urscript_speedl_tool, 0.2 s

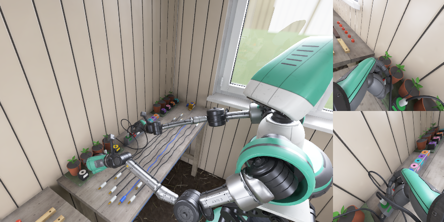R -200 660 893, -84 55 1, 4 4 100, 0, tips 17 41 106, 19 54 107, 6 45 63, -10 43 56, -22 42 51. L -345 660 652, -42 54 73, 86 -2 51, 0, tips 18 -39 107, 19 -53 107, 6 -45 63, -10 -43 56, -22 -42 51. Base. Camera 734, 2 50 87, 100 -3 0

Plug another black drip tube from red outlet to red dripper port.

speedl(in_tool([0.041, -0.003, -0.030, 0.00, 0.00, 0.00]), a=5) # right
rq_move(255) # right
set_thumb([-0.018, -0.137, 0.076]) # right
set_index([-0.029, 0.134, 0.073]) # right
set_middle([0.000, -0.001, 0.033]) # right
set_ring([0.003, -0.012, 0.027]) # right
set_little([0.003, -0.011, 0.028]) # right
speedl(in_tool([0.050, 0.002, -0.037, 0.00, 0.00, 0.00]), a=5) # left
rq_move(255) # left
set_thumb([-0.020, 0.139, 0.078]) # left
set_index([-0.030, -0.132, 0.070]) # left
set_middle([0.000, 0.008, 0.029]) # left
set_ring([0.000, 0.004, 0.023]) # left
set_little([0.002, 0.004, 0.021]) # left
set_base([0.000, 0.000, 0.00])
